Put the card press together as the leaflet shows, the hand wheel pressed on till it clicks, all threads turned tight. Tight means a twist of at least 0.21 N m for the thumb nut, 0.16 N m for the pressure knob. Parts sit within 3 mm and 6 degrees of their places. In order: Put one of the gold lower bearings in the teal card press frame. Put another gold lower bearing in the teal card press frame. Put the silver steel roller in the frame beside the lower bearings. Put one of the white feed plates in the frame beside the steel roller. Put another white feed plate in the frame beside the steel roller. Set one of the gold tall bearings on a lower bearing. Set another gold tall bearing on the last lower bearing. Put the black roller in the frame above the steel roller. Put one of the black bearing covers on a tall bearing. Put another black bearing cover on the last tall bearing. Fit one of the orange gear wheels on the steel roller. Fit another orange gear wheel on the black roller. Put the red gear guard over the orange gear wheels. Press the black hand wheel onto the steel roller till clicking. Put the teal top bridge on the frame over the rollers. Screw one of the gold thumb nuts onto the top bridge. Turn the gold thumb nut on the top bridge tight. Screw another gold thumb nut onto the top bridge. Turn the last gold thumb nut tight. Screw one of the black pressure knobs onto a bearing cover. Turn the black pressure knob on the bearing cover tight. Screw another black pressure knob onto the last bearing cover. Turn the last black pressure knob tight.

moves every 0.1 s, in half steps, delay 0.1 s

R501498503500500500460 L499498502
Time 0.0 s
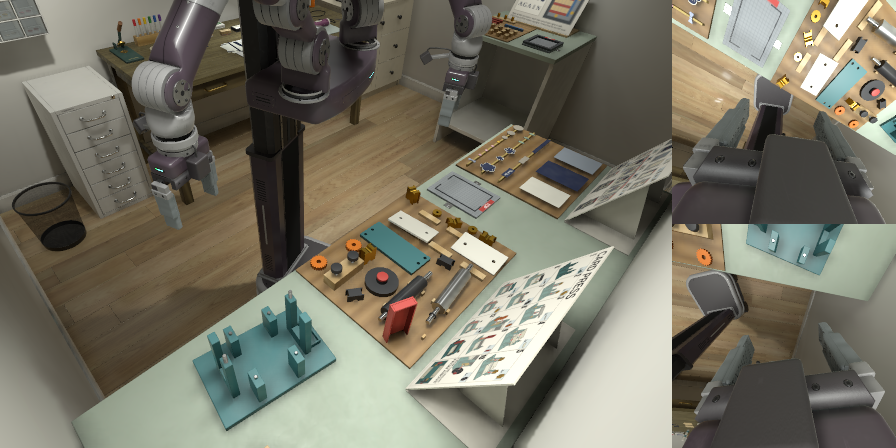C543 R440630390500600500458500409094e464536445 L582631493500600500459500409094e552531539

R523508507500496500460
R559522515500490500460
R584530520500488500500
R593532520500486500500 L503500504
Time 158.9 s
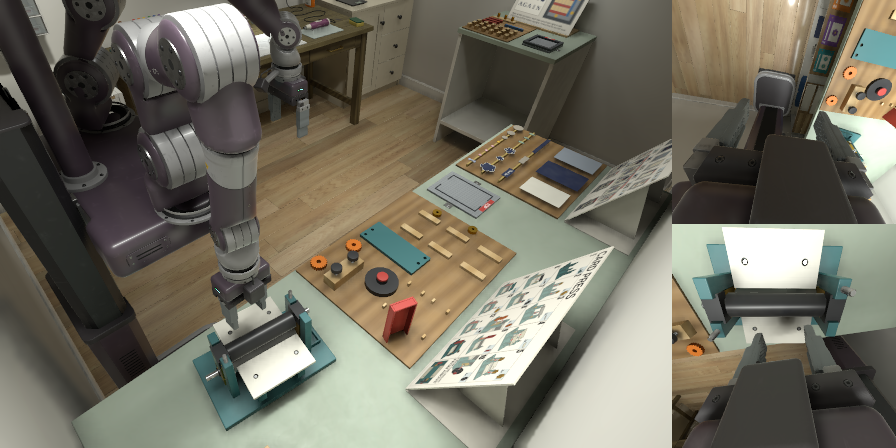C543 R469676370496600500436497423056e472548364 L478636479500600500570500428094e422539468

R538528589511474519500
R534524584513474525500
R532520574517476530500
R527514560520480535500e544536543
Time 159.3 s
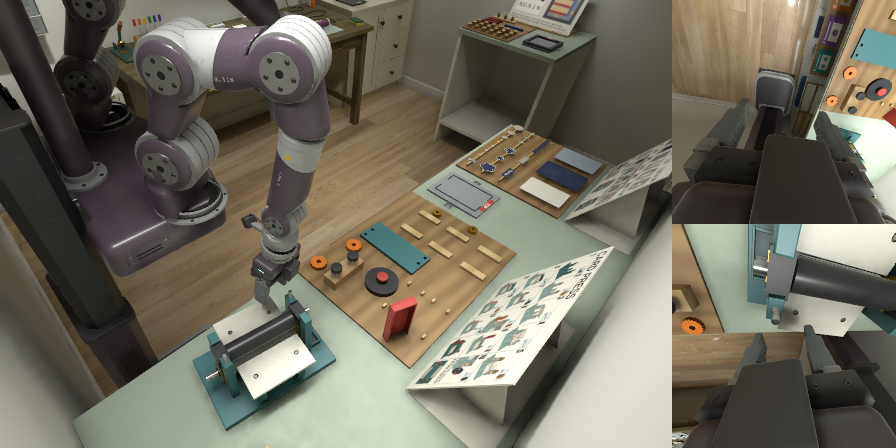C543 R475681386477597505451493413056e490555382 L478637479500600500570500428094e422539468

R524512557522484536500
R523514558523484538500
R524514559523484538500
R523512562524484537500
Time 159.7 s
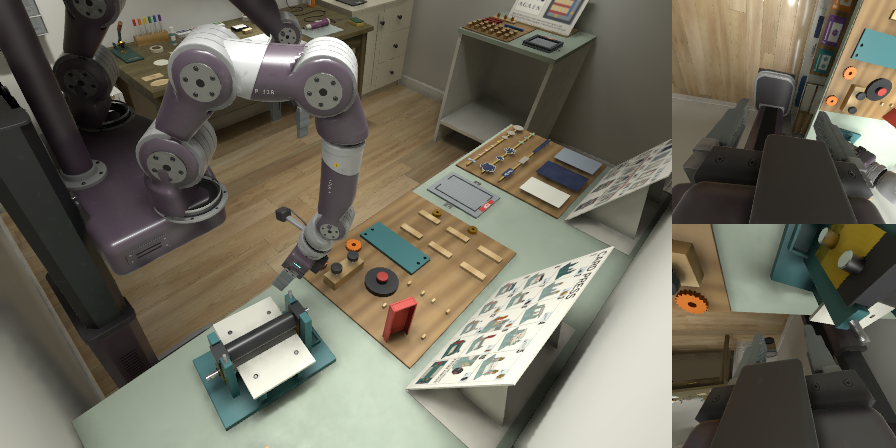C543 R481685398449585514464494407056e502567390 L478637479500600500570500428094e422538469

R517510554522488531500
R515508544519490526500
R509504526512494516500
hold
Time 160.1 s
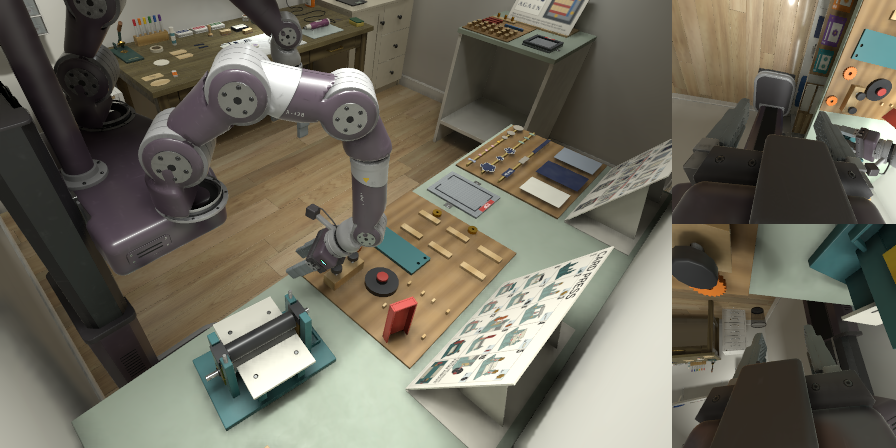C543 R485687408432570519473499404056e508578396 L478637479500600500570500428094e422538469

R497498502
hold
hold
hold
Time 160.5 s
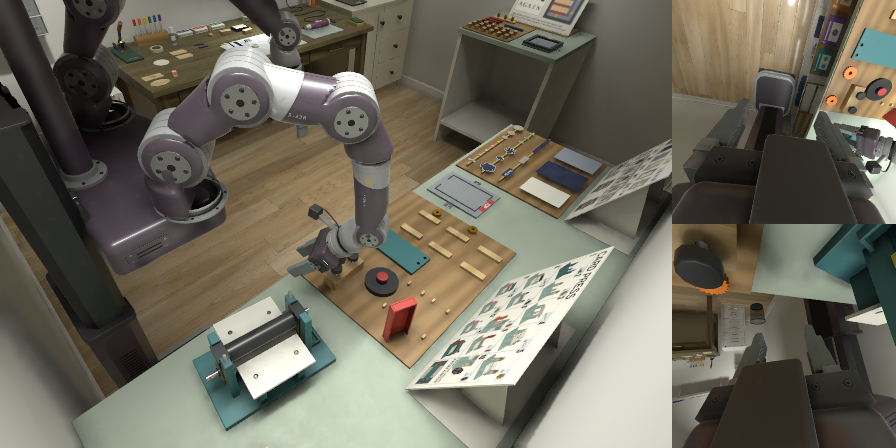C543 R485687408432571519473500404056e508578396 L477637479500600500570500428094e422538469

R498500501
hold
hold
hold
B504500500
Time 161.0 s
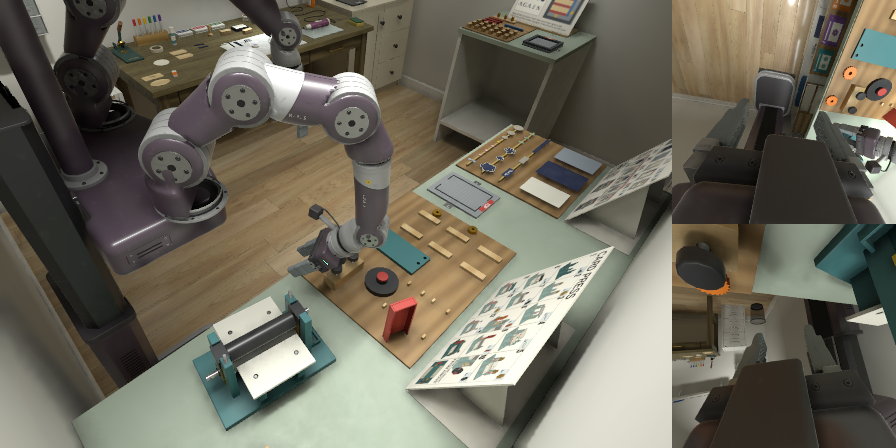C543 R485687408432571519473500404056e508578396 L477637479500600500570500428094e422538469

B514500500
B527500500
B539501500
B547501501
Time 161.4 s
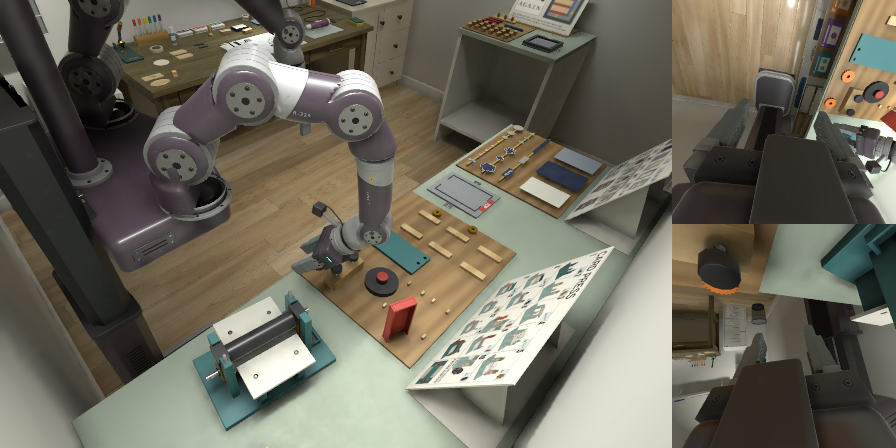C543 R490687413432571520472500404056e516578404 L482636484501600500570500428094e430538476

R503500508 B553501501
B555501501
B553501500
B550501500
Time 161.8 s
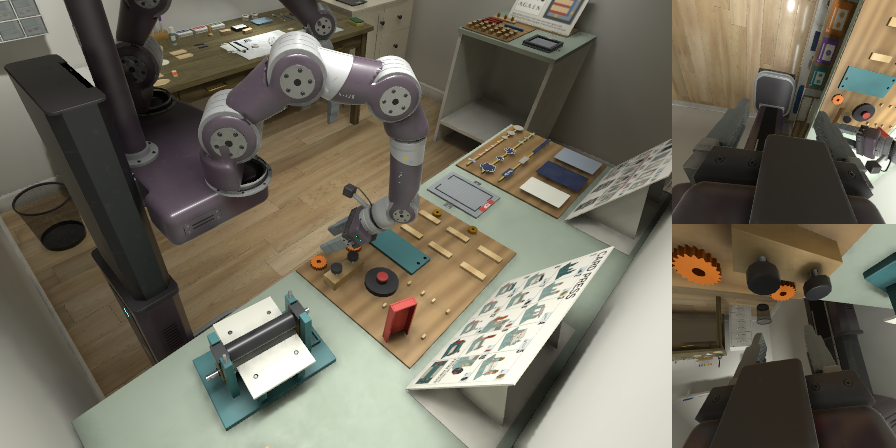C543 R510687433432571519473499404056e533578421 L502637504500600500570500429094e447538493

B543500500
B534500501
B521500501
B508500500
